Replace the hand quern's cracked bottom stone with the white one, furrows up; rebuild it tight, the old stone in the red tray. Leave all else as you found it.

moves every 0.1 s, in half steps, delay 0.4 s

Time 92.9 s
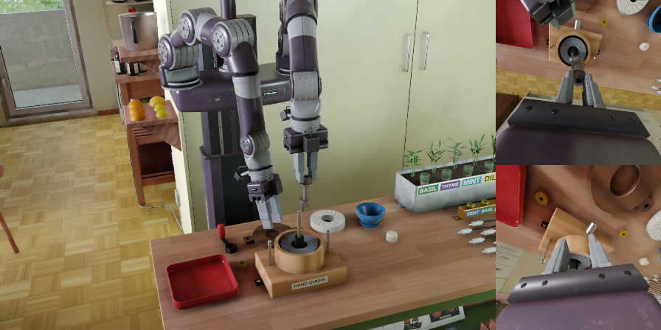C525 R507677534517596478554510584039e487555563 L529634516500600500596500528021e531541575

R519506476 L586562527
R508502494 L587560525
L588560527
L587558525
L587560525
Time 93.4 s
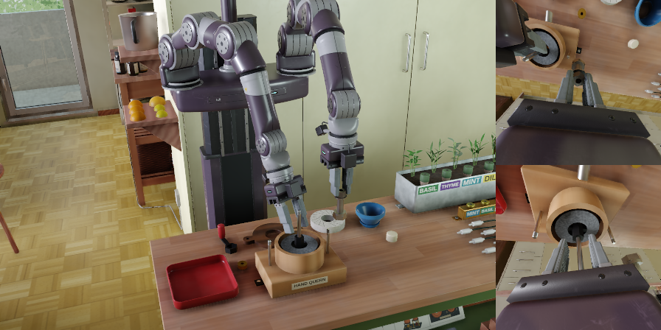C525 R522670516524591468580500560039e489557562 L552647521500600500596500528021e543546575

L587562523
L589562523
L585560522
R498498501 L579560523
L568558518
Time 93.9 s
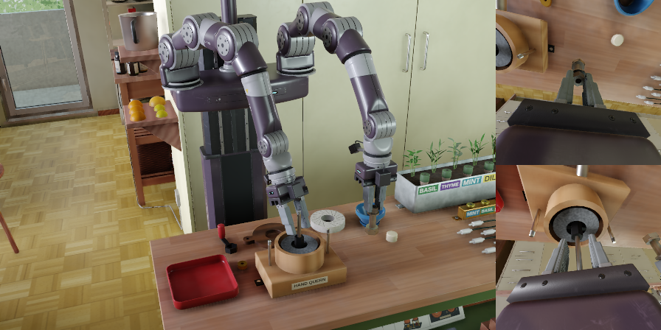C525 R523671515524591467580500560039e489558562 L577665528500600500596500528021e558559575

L542548513
L519536507
L504522501
L498514499
L498504501
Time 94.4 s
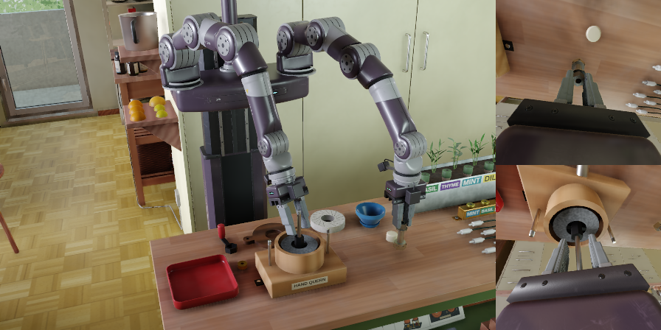C525 R523671515524591467580500560039e489558562 L597680533500600500596500528021e571577578

L497500503
hold
hold
R498506501 L497500503499500502516
R498516501 L497498503
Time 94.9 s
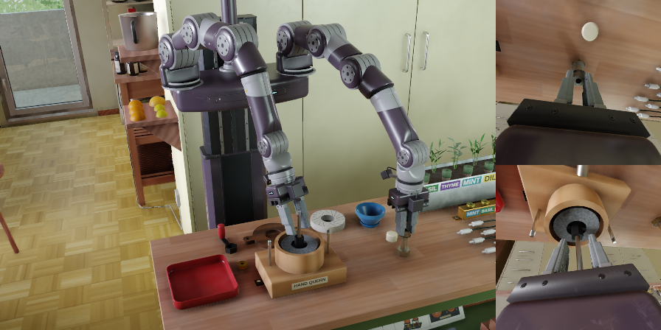C525 R523671515524591467580500560039e489558562 L600687533500600500596500528021e572584579

R498522501 L498496501500500500500
R498522501 L498494501
R498520501
R497518503
hold
hold
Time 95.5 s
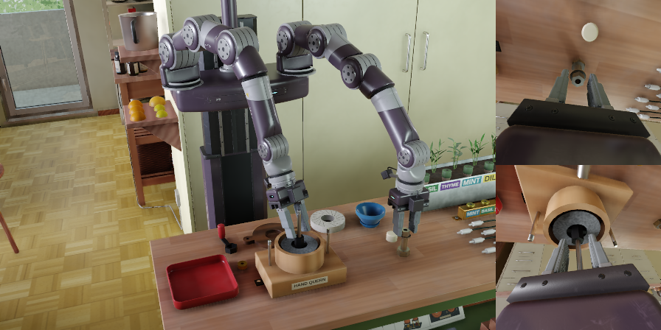C525 R523674515524591468580500560039e489561561 L600687534500600500596500528037e572584579

hold
R498498501500500500461
hold
hold
hold
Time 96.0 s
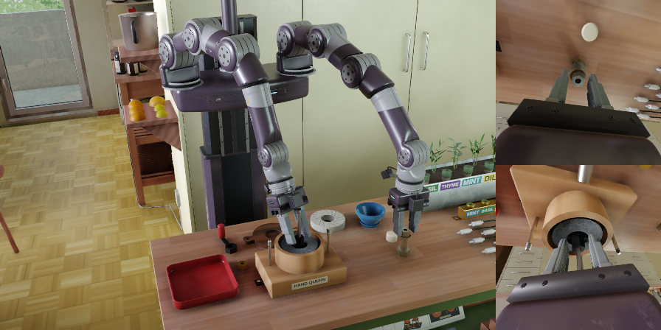C525 R523678515524591467580500560039e489564561 L600687534500600500596500528037e572584579

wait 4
R495498503 L494496500
hold
hold
hold
R498492501
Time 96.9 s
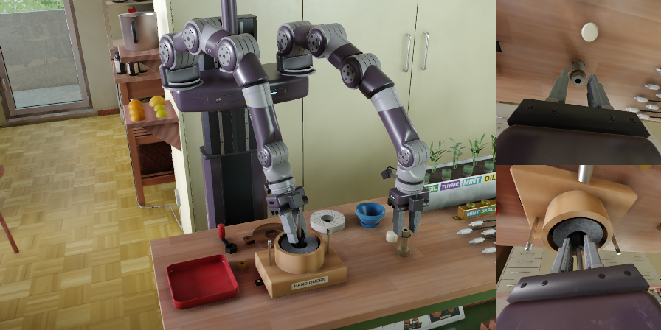C525 R523678515524591467580500560024e489564561 L600687534500600500596500528037e572584579

R498484501
R498468501
R498454501
R498436501
R498422501
R498416501
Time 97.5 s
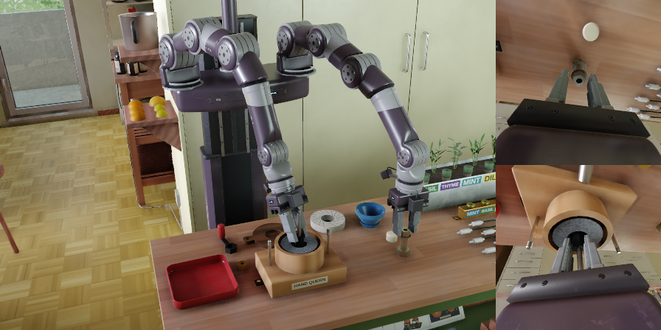C525 R523676515524592468580500560024e489563561 L599687533500600500596500528037e572584579

R498422501
R498442501
R498460501
R498480501
hold
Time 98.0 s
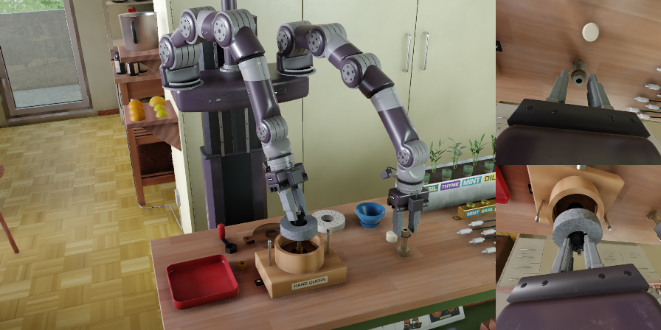C525 R523659515524592468580500560024e487549563 L599687533500600500596500528037e572584579

hold
R498482501 L497484503
R498466501 L493468502500498500500
R491444504499502498500 L477450500500492500500
R477434509 L455444499500486500497
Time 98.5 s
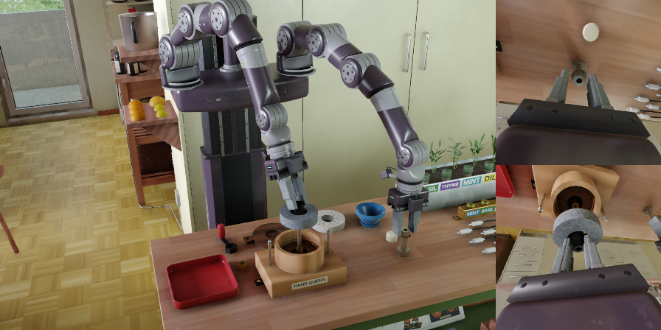C525 R522653515524592468580500560024e486542565 L599686533500600500596500528037e572584579

R452452517500506500500 L424454497500480500500
R430484523500510500500 L400472495502476501500
R424514524500512500500 L401484493502476501500
R424528522500512500500 L409488491500478500500
R426536524500512500500 L413490494500480500500
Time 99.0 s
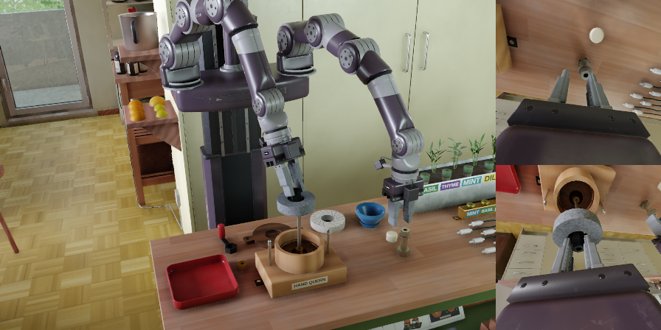C525 R520642516524591467581500559024e483534568 L593677533500600499594500534034e570573578

R416540530500514500500 L403488493500478500497
R407544534500516500500 L392486493500474500500
R400548536500518500500 L385486491500474500500
R407544532499520502500 L392488493499476502500
R425536526501516502500 L419492495499482502500
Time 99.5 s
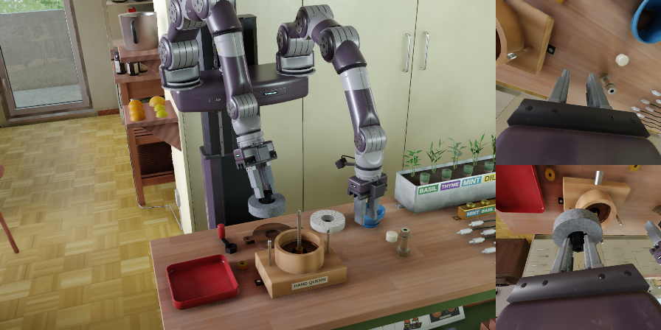C525 R501648522521591464587500550024e476532567 L569674530501600500585500553034e556564574

R445526519501512502500 L445496496499486502500
R456520518500512500500 L457498497499490502500
R453522521500512500500 L461500498500490500497
R436530525500518500500 L467514500500490500500
R414540529500524500500 L475526502500490500500
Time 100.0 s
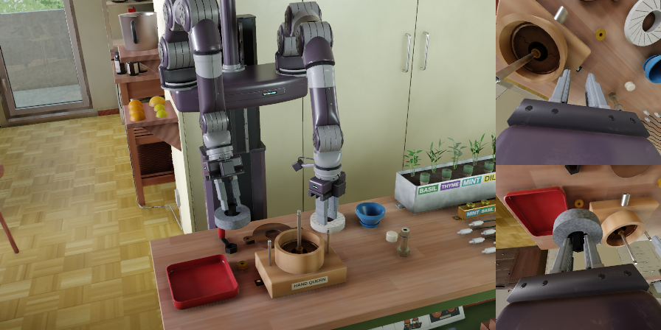C525 R478660529515591462593500536024e468539561 L543671528501600500572500569031e540560572

R405546533500528500500 L485524502499492502500
R405550533500530500500 L496510501
R409554532500530500500 L501502502
R415560532499528502500 L501498502500500500500
R433568526499522502500
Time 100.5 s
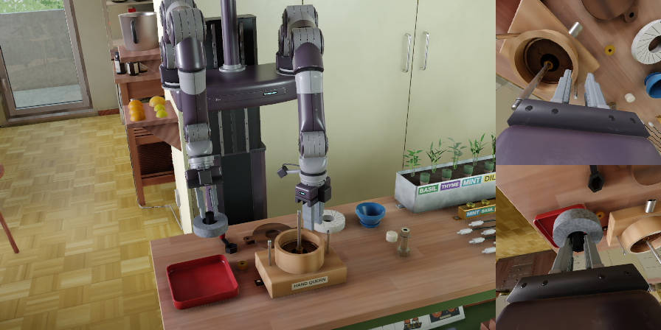C525 R464668534510591461597500523024e459546557 L535674527501600500566500575028e534563571

R454574519499516502500
R476560512500510500500
R492540508
R499520504e501514544
R501510502
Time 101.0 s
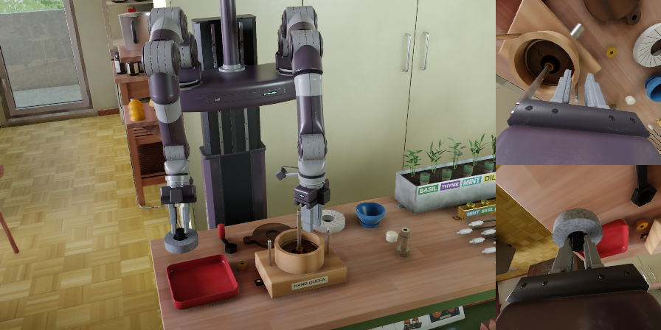C525 R440686541499591459600500498024e442564552 L534676527500600500565500576028e534565571

R501500504
Re506498549
Re506496547
R502496501
hold
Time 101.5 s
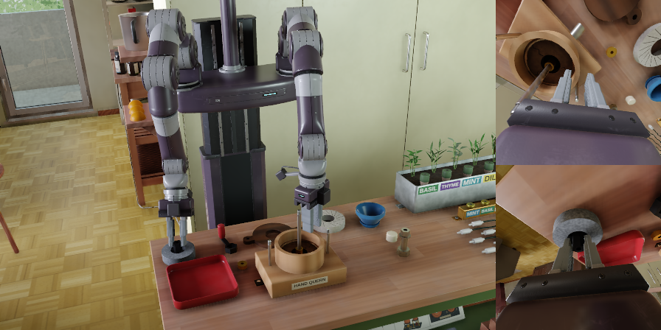C525 R438696542498591459600500495024e439574558 L534676527500600500565500576028e534565571

hold
Re506494549
Re506496549
hold
R504496501 L503500503
Re509498583 L505500503
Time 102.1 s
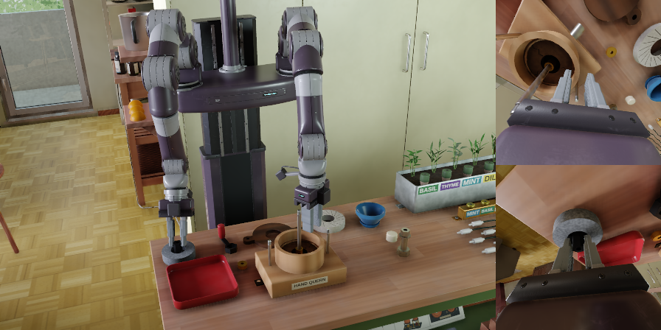C525 R438696542498591459600500495024e439575558 L534676527500600500565500576028e534565571

Re507494551
Re505496551
Re505496551
Re506494549
R501496502e507498584
Re507498584
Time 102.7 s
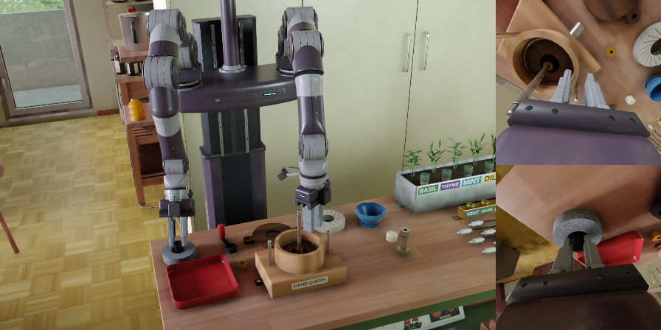C525 R439696542498591459600500495024e440575558 L535676527500600500565500576028e534565571

Re507498584
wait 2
R501498502 L498504499
R501500502500500500514 L497512497
L497518497
L498520499
R501496502 L499518502
L501516504
R501496502 L501508502
hold
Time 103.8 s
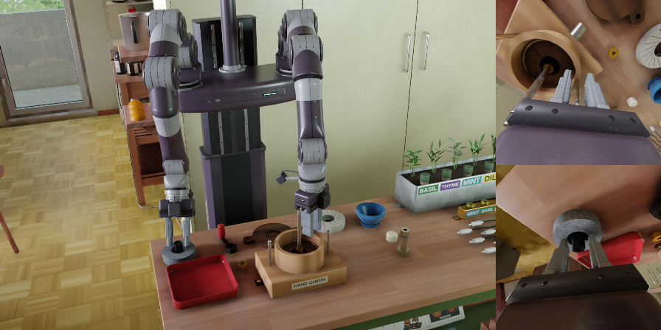C525 R439696542498591460600500495038e440575558 L534679526500600500565500576028e533568571

hold
L499498502500500500472
hold
hold
hold
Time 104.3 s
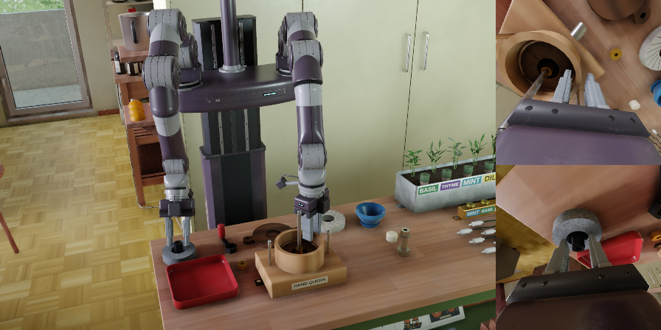C525 R439696542498591460600500495038e440574558 L534682526500600500565500576028e533571570

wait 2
R502484501498500499500 L501490502
R506466500496498501500 L501480502
R524442496496490501500 L501458502
R548428492494482500500 L501438502
R576426485494474500500 L502418501
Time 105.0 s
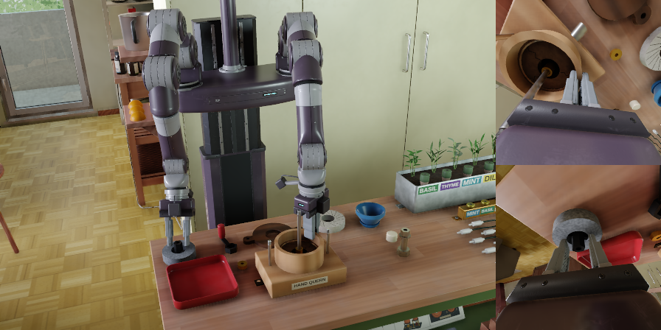C525 R439696542498591460600500495038e440575558 L534682526500600500565500576009e533571570

R596434480492466500500 L502406501
R607440478492464500500 L501402502
R609442479492464500500 L499400502
R609440479492466498500 L503398503
R607440478493468496500 L511402507
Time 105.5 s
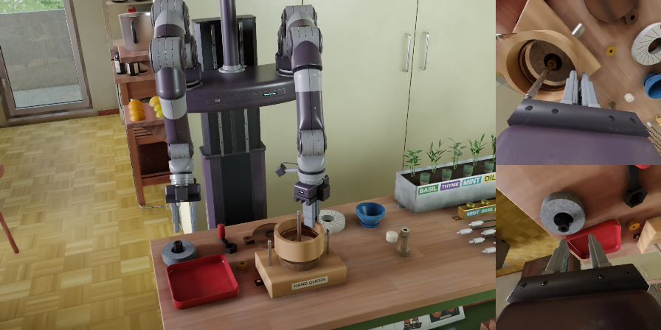C525 R448681540502590456600500506038e447561559 L534670526500600500565500576009e533561572

R607440478493470496500 L530424518
R608440481492470498500 L552454530
R611440479492472498500 L570498539
R609440479493476496500 L581538546
R607440478493476494500 L581562548
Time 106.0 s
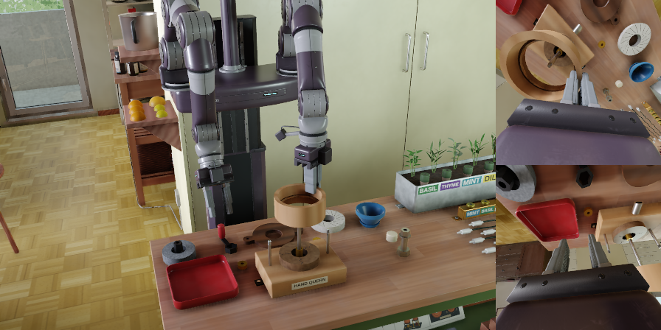C525 R475666533516586452594502535038e465548565 L535645526500600500565500576009e534541577

R607442478491478494500 L579568545
R609454479491478496500 L577568545
R610470481493480496503 L577568547
R600508483493482496500 L575572546
R580548486493486494500 L572576541
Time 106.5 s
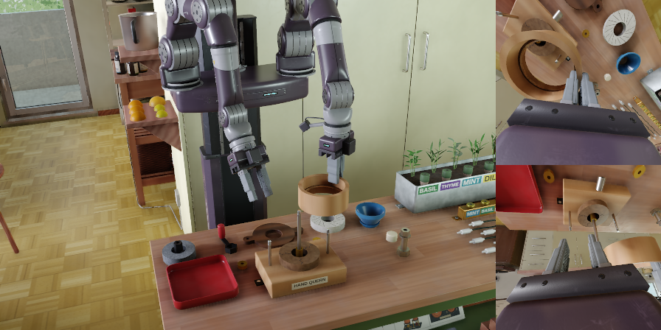C525 R500653528528583452584503554038e475538573 L551646535500600501565500576009e544538581

R552584491493490494500 L561584535
R526604496493494494500 L550592530
R506614502493496494500 L535594524
R497610503493498494500 L523590516
R493592504493500496500 L510570509
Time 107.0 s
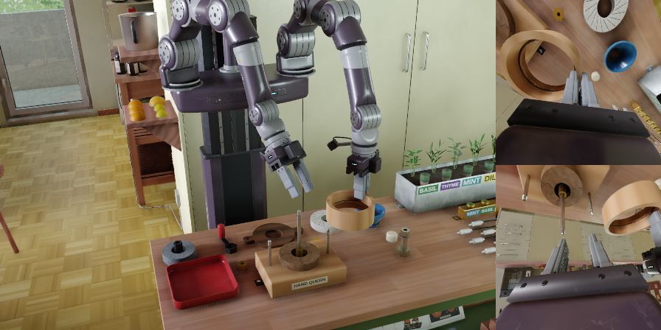C525 R529650522540578452573504568041e485543574 L573667548500600501565500576009e559550581

R493570502495500497500 L503548505
R495540503 L499526502
R495516503 L498514501498500501500
hold
hold
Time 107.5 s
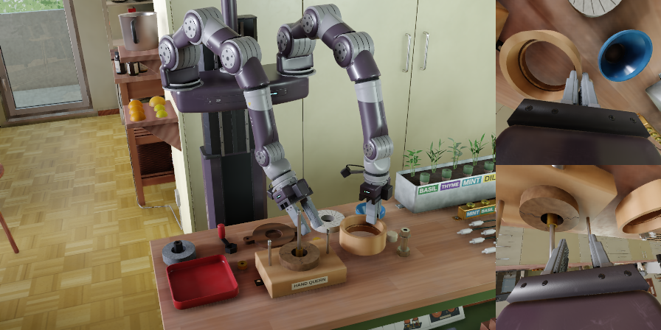C525 R533677521544574449571506570041e491570570 L582690553500600501565499576009e567571580

L498500501
hold
hold
hold
hold
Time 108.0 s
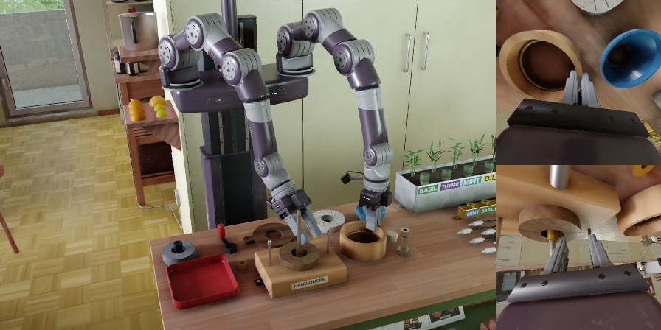C525 R533682521545573449571506570041e491575570 L582694553500600500565500576009e567575580

R496498501
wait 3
R496500499 L498502501500500500519
R495504497 L498500501
R495506495
R495506497
R493508496
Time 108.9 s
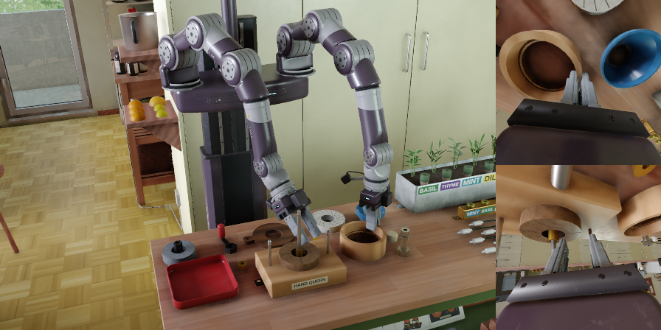C525 R532682521545573449571506570041e490575570 L582694553500600500565500576010e567575580

R492510498
R492512498 L498496501
R494516498
R494516498
R492518498 L498496499
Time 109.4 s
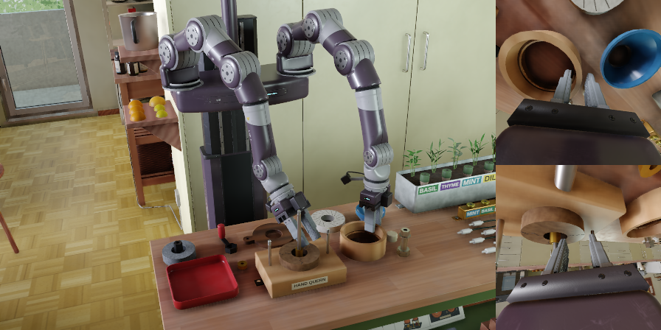C525 R532684520545573448571506570040e490577569 L582695553500600500565501576028e567575580

R496496499500500500500 L498498499
hold
R497494497
R496498499500502500500
hold
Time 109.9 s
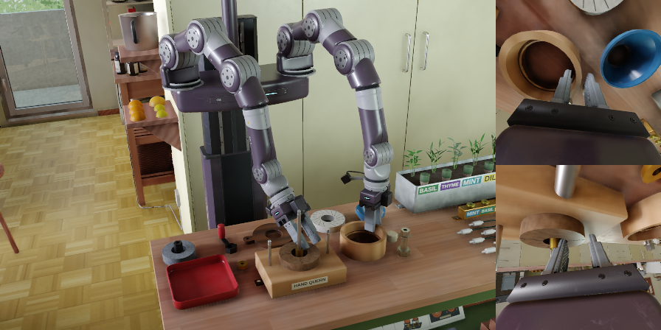C525 R532686520545573448571506570040e490580569 L583694553500600500565501576028e567575580

R496498499
R494498498
R494502498
R496506499
R496508499
